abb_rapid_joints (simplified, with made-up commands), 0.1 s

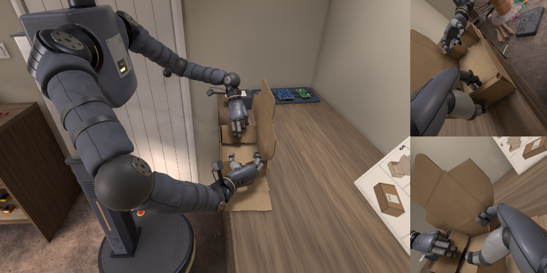R joints 51 48 -107 83 64 43 85, 504 -116 943, 6 100 -7, 100 -6 2, 62, tips 15 8 125, 24 85 126, 6 85 125, -10 41 66, -21 39 59. L joints 39 35 -55 91 76 -60 -56, 504 102 904, 14 0 -99, -1 100 0, 37, tips 15 -33 125, 24 -85 125, 6 -85 125, -10 -40 66, -21 -39 60. Torso joints 821. Base. Camera 398 -736 1439, -3 83 -55, 100 0 -5
T_ROB_R: MoveAbsJ [50.7,48.1,-106.5,83.2,64.3,43.4,84.5], v10, fine, tool0;
T_ROB_R: g_MoveTo 62.3;
T_ROB_R: Set_thumb [14.7,8.0,124.8];
T_ROB_R: Set_index [23.6,85.3,125.6];
T_ROB_R: Set_middle [6.2,85.3,124.8];
T_ROB_R: Set_ring [-9.8,40.6,65.7];
T_ROB_R: Set_little [-21.2,38.9,59.2];
T_ROB_L: MoveAbsJ [38.8,35.5,-54.9,90.5,75.7,-60.4,-56.4], v10, fine, tool0;
T_ROB_L: g_MoveTo 36.8;
T_ROB_L: Set_thumb [15.0,-33.2,124.9];
T_ROB_L: Set_index [24.2,-85.2,125.2];
T_ROB_L: Set_middle [6.3,-84.8,125.4];
T_ROB_L: Set_ring [-9.9,-40.4,66.0];
T_ROB_L: Set_little [-21.4,-39.3,59.9];
Set_torso [820.9];
Set_base [0.0,0.0,0.0];

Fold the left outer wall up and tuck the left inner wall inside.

T_ROB_R: MoveAbsJ [50.9,47.4,-107.4,81.7,64.2,42.8,87.0], v80, fine, tool0;
T_ROB_R: g_MoveTo 65.6;
T_ROB_R: Set_thumb [14.5,7.8,124.8];
T_ROB_R: Set_index [23.6,85.5,125.6];
T_ROB_R: Set_middle [0.1,91.3,125.8];
T_ROB_R: Set_ring [-9.8,40.6,65.9];
T_ROB_R: Set_little [-20.9,38.9,59.2];
T_ROB_L: MoveAbsJ [39.1,35.1,-54.9,89.5,76.0,-60.6,-56.9], v40, fine, tool0;
T_ROB_L: g_MoveTo 19.4;
T_ROB_L: Set_thumb [16.0,-39.1,122.0];
T_ROB_L: Set_index [23.2,-80.2,125.2];
T_ROB_L: Set_middle [6.3,-80.8,124.3];
T_ROB_L: Set_ring [-9.9,-40.4,64.0];
T_ROB_L: Set_little [-21.4,-39.3,57.9];
